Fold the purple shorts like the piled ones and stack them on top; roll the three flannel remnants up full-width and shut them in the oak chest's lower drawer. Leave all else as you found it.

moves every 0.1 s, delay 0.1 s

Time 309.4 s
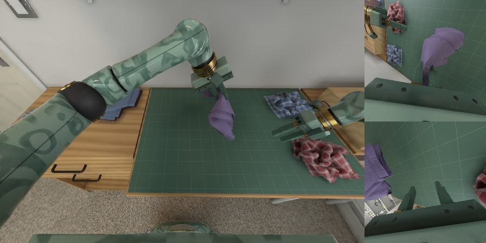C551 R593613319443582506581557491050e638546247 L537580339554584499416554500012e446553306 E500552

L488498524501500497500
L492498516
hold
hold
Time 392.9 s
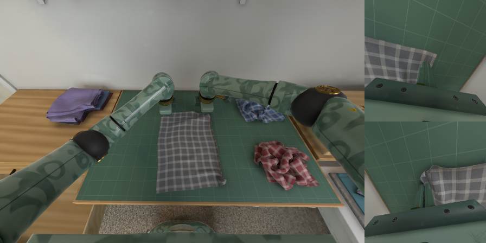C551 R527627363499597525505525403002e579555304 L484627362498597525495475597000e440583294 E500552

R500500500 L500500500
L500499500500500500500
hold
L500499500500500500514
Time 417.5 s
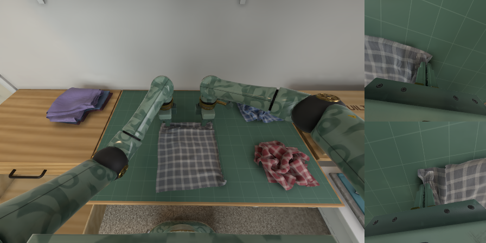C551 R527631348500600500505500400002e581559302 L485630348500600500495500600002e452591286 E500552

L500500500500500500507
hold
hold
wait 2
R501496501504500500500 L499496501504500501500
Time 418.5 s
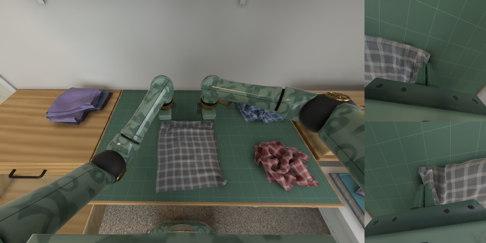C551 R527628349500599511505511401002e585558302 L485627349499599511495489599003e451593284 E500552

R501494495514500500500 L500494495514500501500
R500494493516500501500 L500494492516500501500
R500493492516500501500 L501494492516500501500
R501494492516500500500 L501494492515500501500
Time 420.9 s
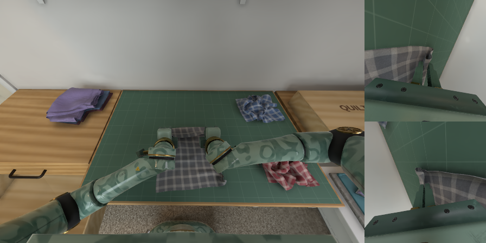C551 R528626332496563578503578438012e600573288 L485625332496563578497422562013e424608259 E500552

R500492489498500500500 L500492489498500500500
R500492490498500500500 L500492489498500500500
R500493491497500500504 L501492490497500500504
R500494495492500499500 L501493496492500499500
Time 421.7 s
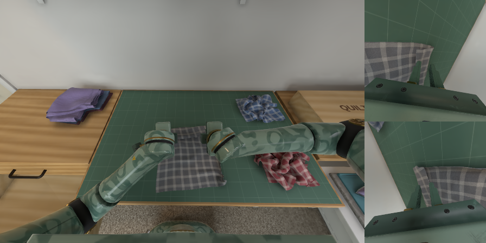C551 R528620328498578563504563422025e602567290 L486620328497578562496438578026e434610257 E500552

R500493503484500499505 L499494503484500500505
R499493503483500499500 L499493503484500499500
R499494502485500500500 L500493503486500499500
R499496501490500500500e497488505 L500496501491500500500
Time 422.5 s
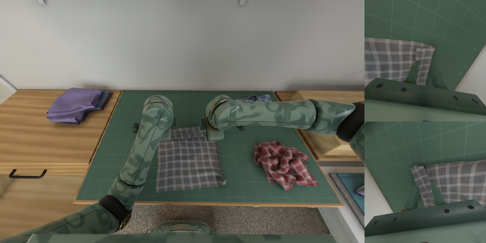C551 R528618330499593537504537407030e600558295 L486617330498593537496463593031e456608259 E500552

Le483499511
L500500499e469496520
Le460491526
Le456485530
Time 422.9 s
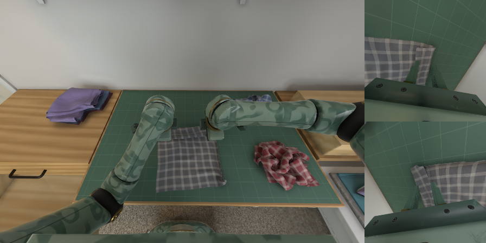C551 R528617330499593537504537407030e600558295 L486617330498593538496462592031e450608264 E500552

L500501499499500499500e455478533
Le456471535
L499501499e459465535
L499500499499500500500e464460534
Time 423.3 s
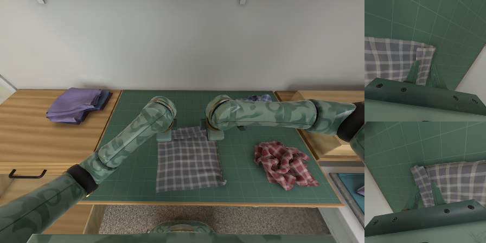C551 R528617330499593537504537407030e600558295 L486617330498592538495462592031e432599277 E500552

L499500498e470457532
L499500499e475454530
Le480452527
Le486450525
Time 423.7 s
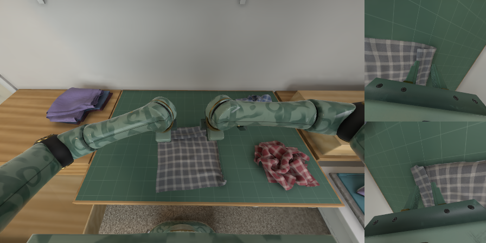C551 R528618330499593537504537407030e600558295 L486617330498592538495462592031e419582290 E500552

L499500499e491458519
Le496477510
hold
hold
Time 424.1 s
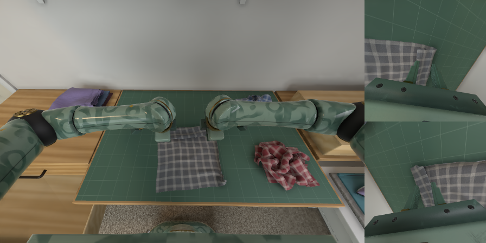C551 R528617330499593537504537407030e600558295 L485617330498593538495462592031e415566298 E500552

hold
B497500500
B486500500
B471500500
L500497496500500500500 B458500500
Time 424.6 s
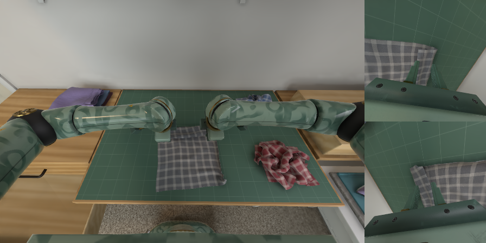C552 R528618329499593537504537407030e600558294 L486617329498593537495463593031e415566297 E500552

B455500500
B462500500
B477500500
hold
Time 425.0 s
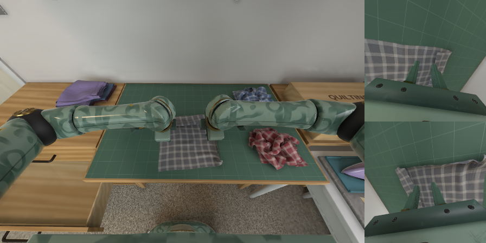C551 R528617330499593538504538407030e600558296 L486616330498593538495462593031e415566299 E500552

hold
hold
hold
hold
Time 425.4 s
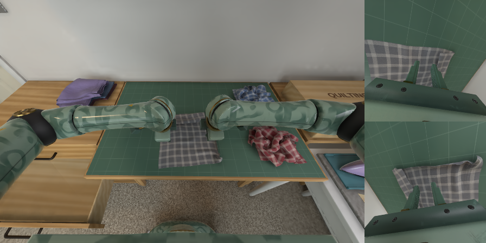C551 R528618330499593537504537407030e600558294 L486617329498593537495463593031e415566297 E500552

hold
hold
R500501510497500500500 L500501509497500500500
R500502520493500500500 L500503518493500500500
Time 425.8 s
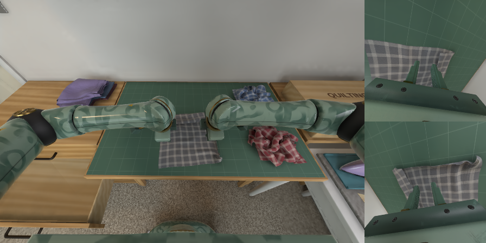C551 R528617330499593537504537407030e600558295 L486617330498593537495463593031e415566298 E500552

R499504526491500500500 L500504524491500499500
R499504526491500500503 L500504524491500499503
R500503525491500500500 L500503523492500499500
R500503524492500500500 L500503522492500500500
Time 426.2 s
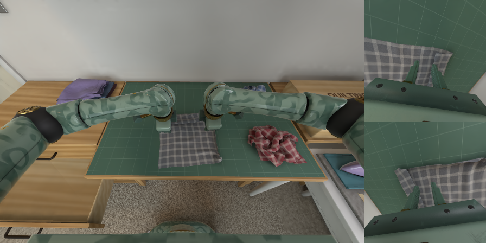C551 R528619339499596526504526404032e596557297 L486619338499597526495474596034e418565299 E500552

R500503525492500500500 L500504523492500500500
R500503526492500500500 L500504524492500500500
R500503526492500500500 L500503524492500499500
R500503525492500499503 L499503523492500499503
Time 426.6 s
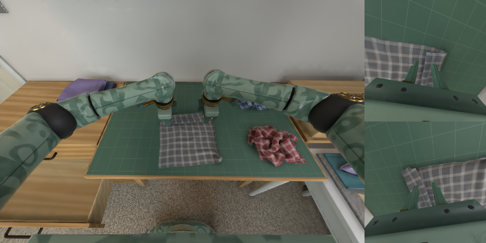C551 R528621350499599514505514401033e587557301 L486621348499599513495487599034e425564302 E500552

R500503525492500499500 L499503523493500500500
R499504524493500500500 L500504522493500500500
R500509515495500500500 L500509514
R501515505 L500514505
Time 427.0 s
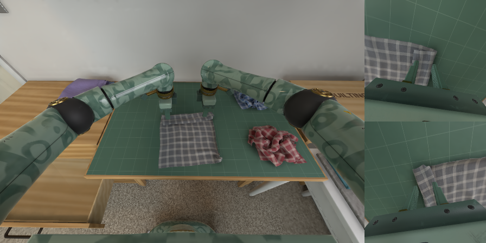C551 R528623361500600501505501400036e574557304 L486622358500600501495499600034e437562304 E500552

R501518500 L499518500
R500517499 L500517499
R500511500 L500511499
L500503500
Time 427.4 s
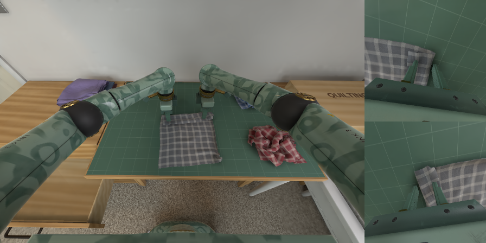C551 R528629362500600499505499400036e569560304 L485629359500600500495500600037e440565303 E500552

hold
hold
R501500500 L500501500
R500501500 L500502500
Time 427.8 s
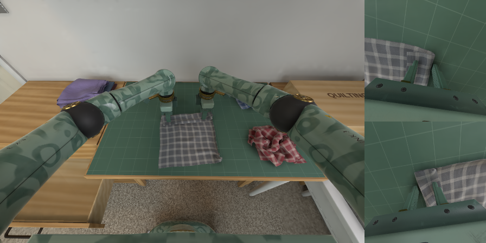C551 R528631362500600500505500400036e568561304 L485630359500600500495500600037e440565303 E500552

R500501499
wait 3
R500501500
hold
R500501500
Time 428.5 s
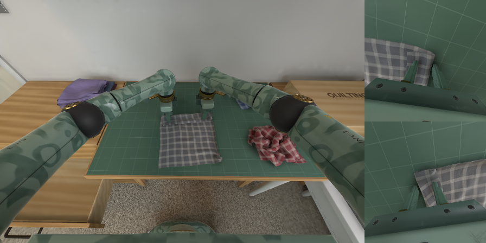C551 R528631362500600500505500400036e568561304 L486630359500600500495500600037e441565303 E500552

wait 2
R500501499500500500497 L500502498500500500497
R500501497 L500502497
R500501496 L500502497500500500497
R500501497500500500497 L500502497
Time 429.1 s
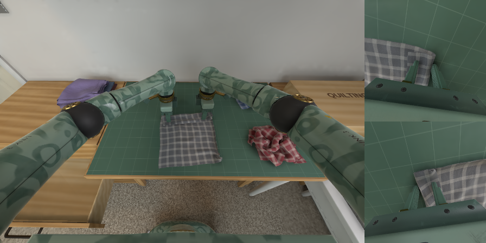C551 R528631362500600499505499400033e569561304 L485630359500600500496500600033e440566303 E500552

R501501497 L500502496500500500497
R501501497501500500497 L500502495
R501501496 L500502496500500500497
R501501496500500500497 L501502496
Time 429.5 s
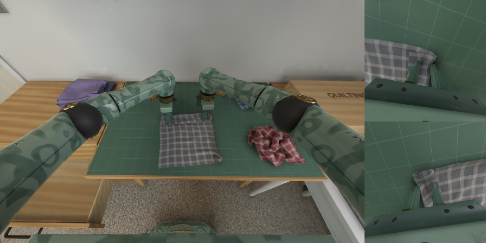C551 R528631361500600500505500400027e571561303 L485630357500600500496500600028e439566303 E500552

R500501496 L500502496500499500497
R500501496500500500497 L500502495
R501501496 L500502495500500500497
R501501496500500500497 L500502495
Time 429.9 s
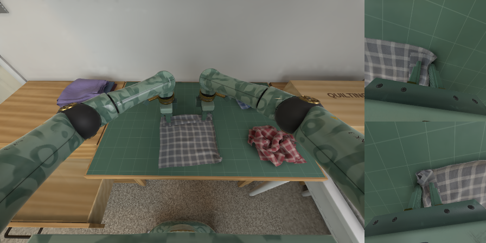C551 R528631359500600500505500400021e572561303 L486630356500600500495500600022e438566303 E500552

L500502496500500500497
R500501498500500500497
L500502499500500500497
R500501499500500500497
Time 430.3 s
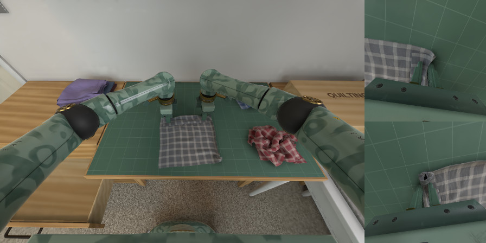C551 R528631358500600500505500400016e573562303 L486630355500600500495500600016e437567302 E500552

L500502499500500500497
R501501500499500500497
L500502499500500500497
R501501500500500499497
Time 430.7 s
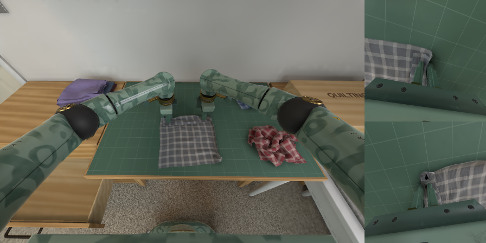C551 R528631358500600500505500400011e573562303 L486630355500600500495500600011e437567302 E500552

L500502499499500500497
R500501499500500500497
L500502498500500500500
R501501499501500500500 L500502498502500500500
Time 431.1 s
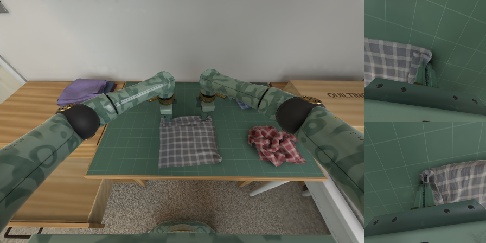C551 R528631358500600500505500400003e573562303 L486630355500600500495500600005e437567303 E500552

R501500499507500500500 L500501498506500500500
R501499499512500500500 L500501498511500501506
R501499498514500500500 L500500497514500501500
R501498498515500500500 L500500497515500501500
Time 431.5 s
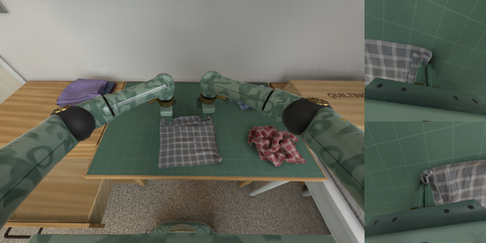C551 R528630358500600509505509401003e578562302 L486630355499600509495491599005e433568302 E500552

R501498498515500501500e522500494 L500499497515501500500
R501498498515500501500 L500499497515501500500
R500497499515500501500 L500498498515500501500
R500497499515500500500 L500498498515500501500
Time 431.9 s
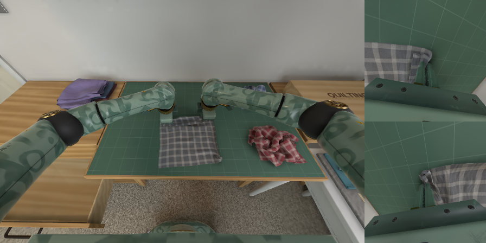C551 R528630358499595530504530405003e587562299 L486629355499595530496470595005e425570299 E500552

R501497498516500500500 L501499497515500501500
R500498497516500501500 L500499497516500500500
R501499497516500501500 L500499496516500500500
R500499498516500501500 L500500496516500501500
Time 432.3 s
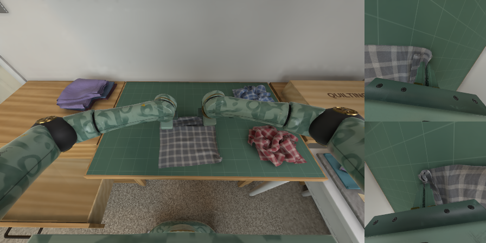C551 R528629357498586551504551414003e592565296 L486628354497586550496449586005e421573297 E500552

R500499497516500500500 L500500497516500501500
R501499497516500500500 L501499496516500501500e497509493
R501499497517500501500 L500499495516500501500e498509493
R501498497515500501500 L500499496515500501500e499509493
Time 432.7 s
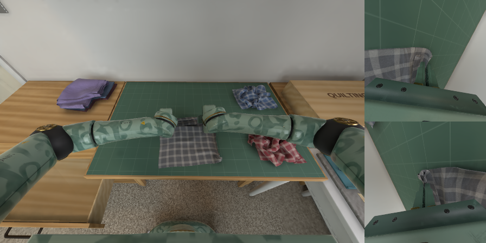C551 R528628356497572569504569428003e596570292 L486628353497572569497431572004e419577294 E500552

R500499498509500500500 L500500497510500500500e499507496
hold
R500500500501500500500
hold
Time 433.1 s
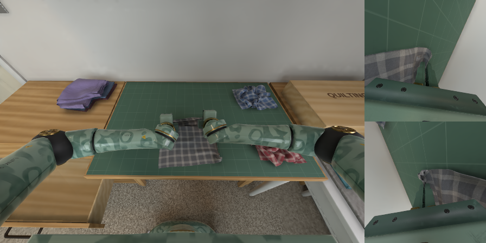C551 R528628355496562578503578438003e597574290 L486627352496561579497421561004e419579292 E500552

hold
R500498493 L500499496
R500497487 L500497492
R501498485 L500499488
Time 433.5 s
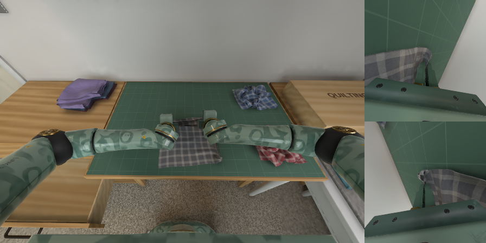C551 R528627354496562579503579438003e597574289 L486627351496561579497421561004e419579292 E500552

R501501487 L500502488
R500502492 L501502492
hold
hold
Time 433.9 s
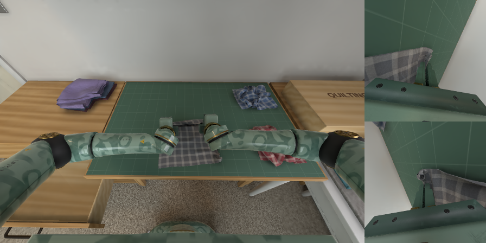C551 R529627349496562579503579438003e599575287 L486627347496561579497421561004e418581290 E500552

hold
R500500500500500500507 L500500500500500500510
L500500500500500500505
hold
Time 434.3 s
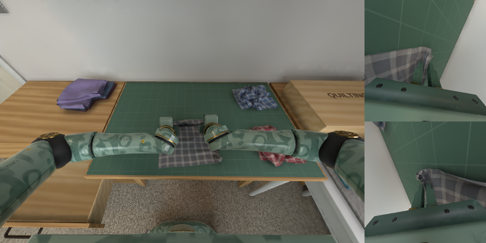C551 R529628349496562579503579438009e599575287 L486627348496561579497420561010e418581291 E500552

L500501499499500500500
R500500497 L500501497
R500500493 L500501492
R500500490e502499498 L500502489
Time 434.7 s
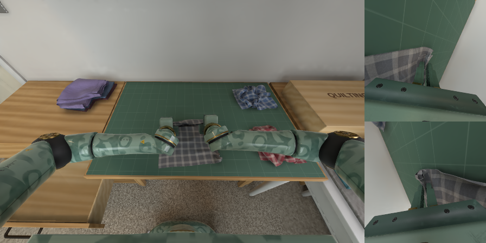C551 R529628349496562579503579438009e599575287 L486627347496561579497421561008e418581290 E500552

R501499489 L501501488
R501499489 L501501488
R501500489 L501502488
R501496490496500500503 L500498489496500500504
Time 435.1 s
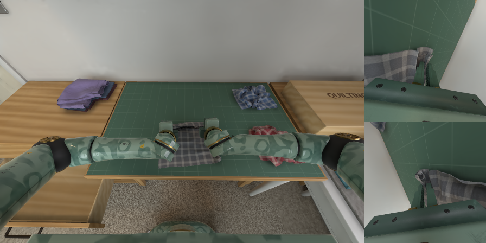C551 R529628344496562579503579438009e600576286 L486627343496561579497421561008e418583289 E500552

R500489490490500499500 L500490489489500499500
R500485494486500499510 L500486494485500499511
R499488500484500499500 L500487501484500500500
R499491505484500499517 L500491505484500500507
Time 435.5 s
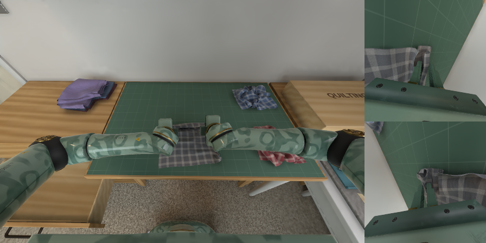C551 R529624341497572569504569428009e601573287 L486624339497572569496431572020e417582289 E500552

R499492506485500499500 L500492506485500499500
R499492506485500500507 L500492506485500499507
R500492505485500500500 L499491506485500499500
R500491505485500500507 L499491506485500500507
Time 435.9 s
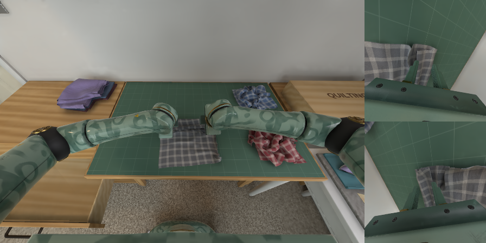C551 R529621344498586551504551414033e599567292 L486621342498586551496449586034e418577293 E500552

R499491505485500499500 L499491506486500500500
R499493504488500499500 L500493504489500499500
R500496502494500500500 L500496501494500499500
hold
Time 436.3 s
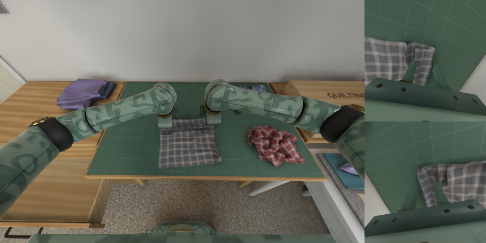C551 R529618346499594534505534406040e596562296 L486618344499594534496465594041e420572297 E500552

hold
L500500500
R500501492499500500500 L500501492499499500500
R501502479496499499500 L501502478496499500500
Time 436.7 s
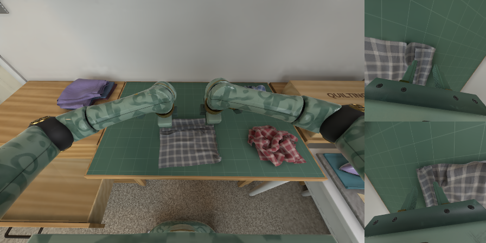C551 R529618346498594534504534406040e596561296 L486618344499594534496466594041e421572297 E500552

R502503469493499499500 L501503467493499500497
R502504466492499499500 L501504464492499500500
R502505465492499500497 L500505464492499500500
R502504465493499500500 L500504464492499499500
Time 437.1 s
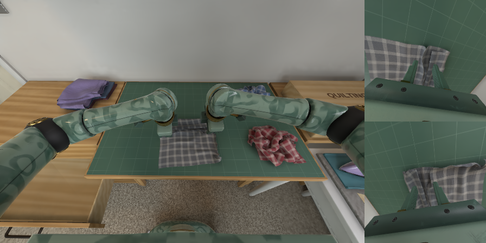C551 R530619334499597525506525403040e598561295 L487619331498597526494474596038e419572296 E500552

R503504465493499499500 L500504463492499499500
R503504466492499499500 L501503463492499500500
R502504466492499499500 L501504464492499500497
R502504466492499499500 L501504464492499500500
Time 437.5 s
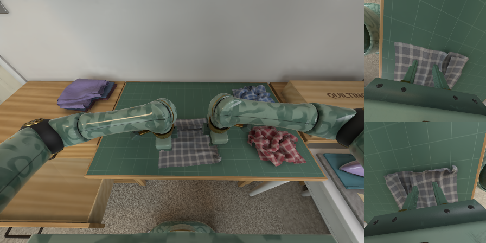C551 R531621319499599515508515401037e601561293 L487621316499599515493485599038e416572295 E500552

R502503466492499499497 L500504464492499500500
R502503466492499500500 L501503465492499499500
R502506473494499500500 L501505472494499499500
R501510486 L501509485
